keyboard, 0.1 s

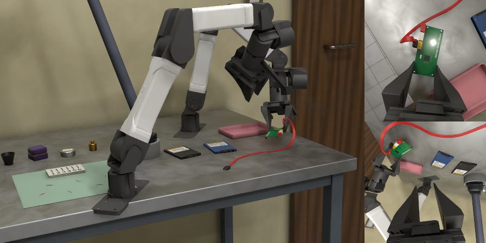R 189 283 1446, -22 76 61, -70 32 -64, 39. L 284 418 1592, -5 86 -50, -94 13 31, 49. Camera 457, -1 24 97, 100 4 0

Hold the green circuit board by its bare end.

L> d8 f3 w1 i1 q3 j2 x10
